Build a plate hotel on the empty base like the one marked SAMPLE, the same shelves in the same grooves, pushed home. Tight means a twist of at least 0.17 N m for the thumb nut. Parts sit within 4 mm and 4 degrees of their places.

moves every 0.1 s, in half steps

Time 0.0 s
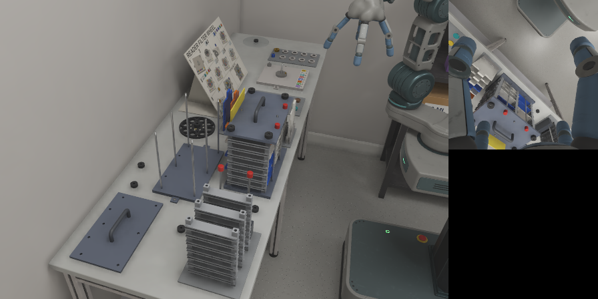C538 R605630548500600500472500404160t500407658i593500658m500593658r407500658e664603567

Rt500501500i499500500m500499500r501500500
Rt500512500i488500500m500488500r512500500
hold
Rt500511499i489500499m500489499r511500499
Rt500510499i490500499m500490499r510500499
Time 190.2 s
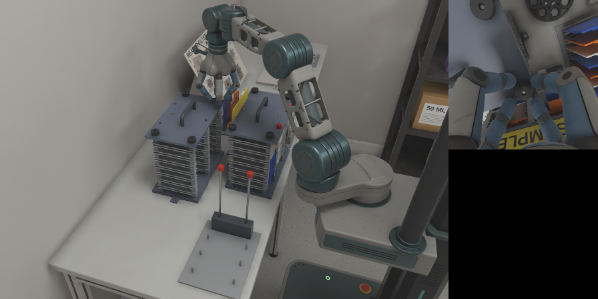C538 R498673547500600500600500507036t500473657i528500657m500527657r473500657e542610489

R501500502500386500500
R501500502500386500500
R500500500500388500500
R500500500500388500500
R500500500500386500500
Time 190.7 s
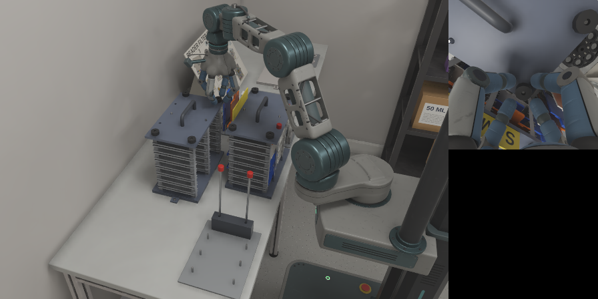C538 R499673547500600500535500594036t500473657i528500657m500527657r473500657e543609490

R500500500500386500500
R500500500500388500500e499506498
R500500500500388500500
R500500500500388500500
R500500500502388499500
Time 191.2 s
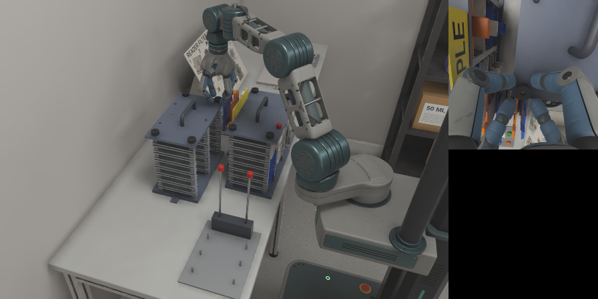C538 R499673547500600500444500583036t500473657i528500657m500527657r473500657e543610490

R500500500502386499500
R499500498500386500500
R500500500500388500500
R501500502500388500500
R500500500500386500500
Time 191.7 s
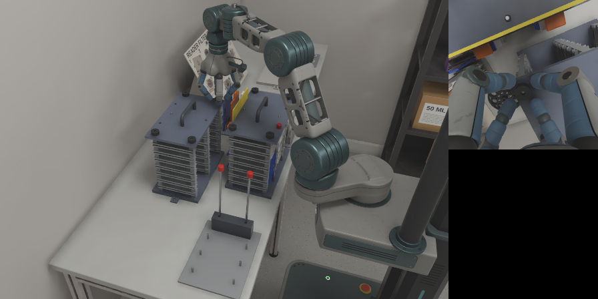C538 R499673547500600500400500494036t500473657i528500657m500527657r473500657e543609490

R500500500500386500500
R500500500502388499500
R500500500502422499500
R499500498500466500500
R500500500
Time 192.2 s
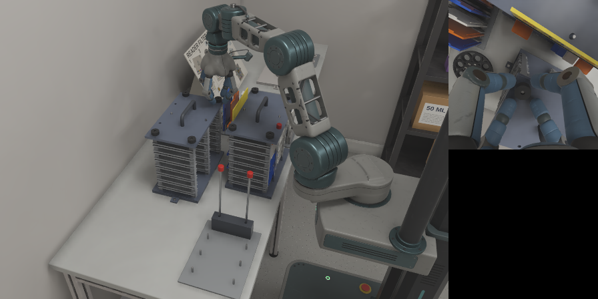C538 R499673547500600500441500419036t500473657i528500657m500527657r473500657e543608490

hold
Rt500502500i498500500m500498500r501500500
Rt500505500i495500500m500496500r504500500
hold
Rt500505500i495500500m500496500r504500500
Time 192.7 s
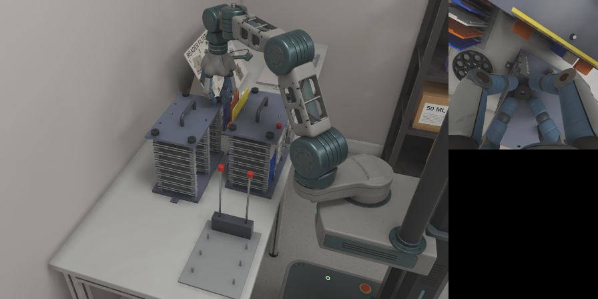C538 R499673547500600500442500419028t500477657i523500657m500524657r476500657e543608490

Rt500505500i495500500m500496500r504500500
Rt500505500i495500500m500496500r504500500
Rt500500499i495500500m500496500r504500500
Rt500499500i499500500m500496500r504500500
Rt500502499i498500499m500499500r501500500
Rt500508498i492500496m500494497r507500497
Rt500511496i486500493m500488494r512500494
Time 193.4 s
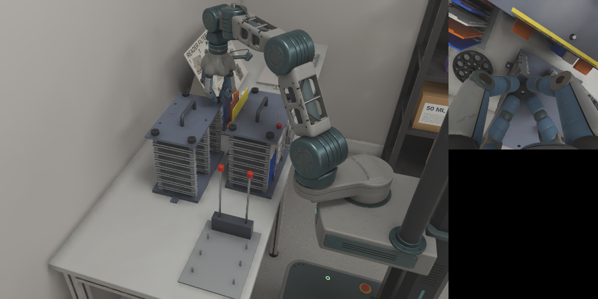C538 R499673547500600500442500419020t500480658i519500658m500519658r480500658e543608490

R500500500500524500500i486500493m500487493
R500500500500558500500r512500494e498508496
R500500500500580500500t500509496r512500494
R500500500500586500500i486500493m500487494
R500502500500586500500t500510495i485500492m500486493r514500493
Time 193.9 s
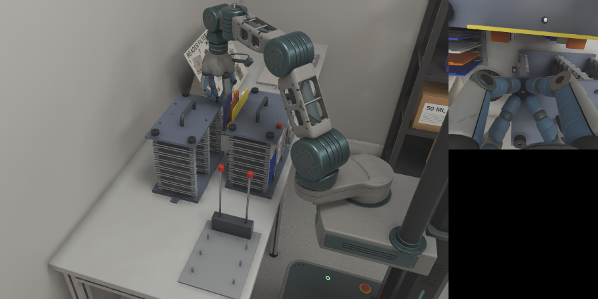C538 R499673547500600500410500457017t500481657i518500657m500518656r482500656e543609490

R500502500500584500500
R498504501500570500500t500506497i491501496m500492496r507501497
R498508501497548499500t500501500i499500500m500499500r501500500
R500508500497534499500i497500499m500499499r502500499
R500510500500528500500t500501500i496500499m500497499r503500499
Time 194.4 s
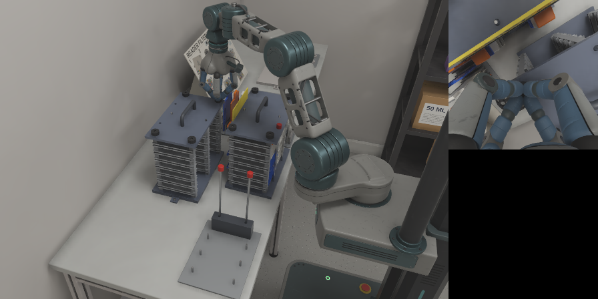C538 R499672547500600500400500509006t500487654i512500654m500513654r487500654e543609490

R498510501500526500500i495500498m500496498r503500498
R498510501498528501500t500502499i494500497m500495497r505500497
R498510501497546499500t500503499i493500497m500493497r506500497
R498510501499568498500i491500495m500492496r507500496
R498510501500582500500t500504498i490500495m500491495r509500495
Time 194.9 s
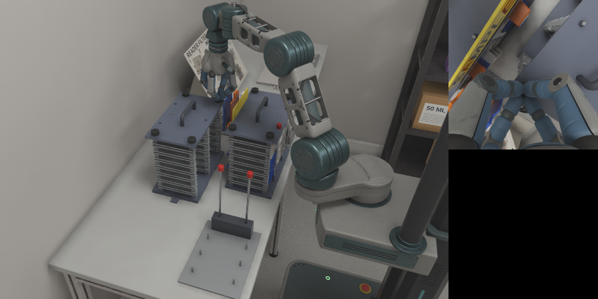C538 R499672547500600500413500548007t500487655i512500654m500513654r486500654e542609490

R500510500500584500500t500505497i489500494m500489494r510500494
R500510500500586500500e497510497
R501510502498586501500
R501508502498586501500
R501510502499586498500
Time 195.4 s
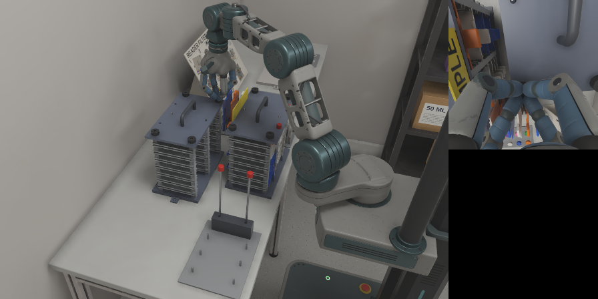C538 R498672547499600500472500596007t500487654i512500654m500513654r486500654e542610490

R500510500499570498500
R502510499500548500500
R502508499498532501500
R502508499497528499500
R502508499499528498500
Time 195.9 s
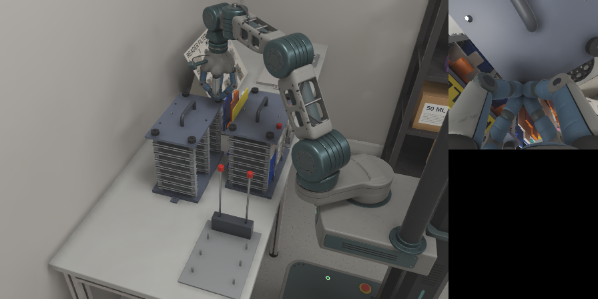C538 R498672547499600500516500599006t500488654i511500654m500513654r487500654e542610490

R502508499499530498500
R502508499500546500500
R502508499498568501500
R502510499497566499500
R502510499497548499500
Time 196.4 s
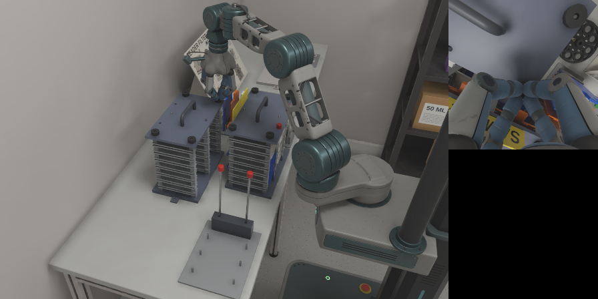C538 R498672547499600500557500582007t500487654i512500654m500513654r486500654e542610489

R502510499499534498500
R502510499499530498500
R502510499497528499500
R502508499497528499500
R501508497499546498500
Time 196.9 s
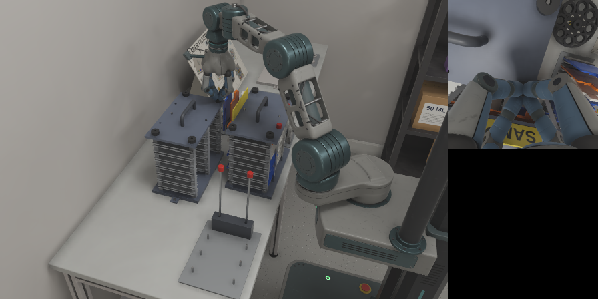C538 R499672547500600500578500562006t500488654i511500654m500512654r487500654e542610490

R501508497500568500500
R501508497498580501500
R501510497497584499500
R499510498497570499500
R499510498499548498500
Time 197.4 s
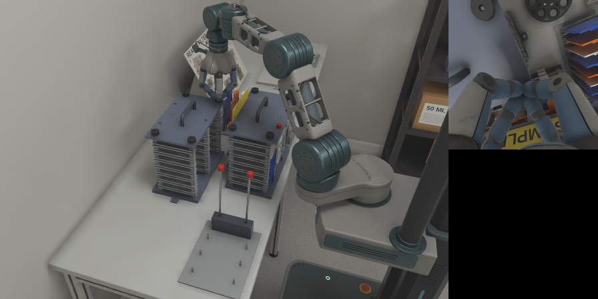C538 R499672547499600500600501501006t500488654i512500654m500513654r486500654e542610489

R499510498499534498500
R499508498498528501500
R499508498498528501500
R499508498499528498500
R499508498499544498500
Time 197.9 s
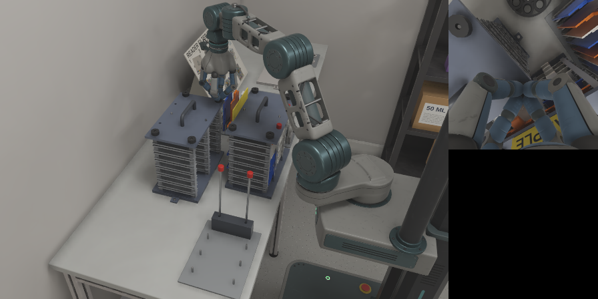C538 R499672547500600501596500474006t500488654i512500654m500513654r486500654e542610489

R499510498498568501500
R499510498498558501500
hold
R498510496499506498500
hold
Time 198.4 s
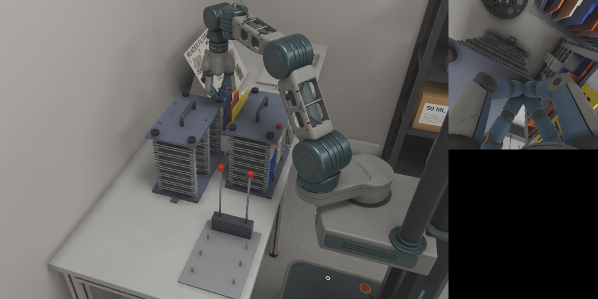C538 R499672547500600500582501442007t500487654i512500654m500513654r486500654e542611489

hold
R500500500500500500500
hold
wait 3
Rt500504498i491500495m500492496r509500496
Rt500497500i501500499m500500499r500500499
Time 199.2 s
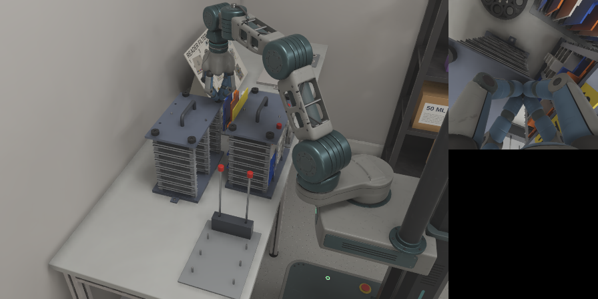C538 R499672547500600501582501442007t500487654i512500654m500513654r486500654e542611489

Rt500489502i511500502m500511502r490500502
Rt500486503i515500503m500514503r487500503
Rm500513504r487500504
Ri508500502m500507502r493500502
hold
